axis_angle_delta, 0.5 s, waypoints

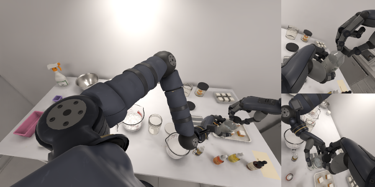R 567 11 1169, -4 4 -100, -11 99 5, 19, tips 15 29 124, 25 62 125, 7 63 126, -11 44 55, -22 42 51. L 562 14 1093, 64 -71 -29, -75 -66 -5, 43, tips 15 -18 124, 21 -76 126, 4 -76 126, -12 -74 121, -28 -73 110. Camera 100 63 1580, 43 54 -72, 79 -62 0

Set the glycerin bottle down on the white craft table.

right position: 0.0 0.0 0.1; rotation: -0.10 -0.01 -0.99 0.4; gripper: 2.7; thumb: 0.0 -0.5 0.0; index: 0.0 0.5 0.0; middle: 0.0 0.4 0.0; ring: 0.0 0.0 0.0; little: 0.0 0.0 0.0
left position: 0.0 0.0 0.0; rotation: 0.14 -0.08 0.99 0.4; gripper: 2.8; thumb: 0.1 -1.9 -0.4; index: 0.0 1.2 -0.2; middle: 0.0 0.7 -0.2; ring: 0.0 0.3 0.0; little: 0.0 0.0 0.0
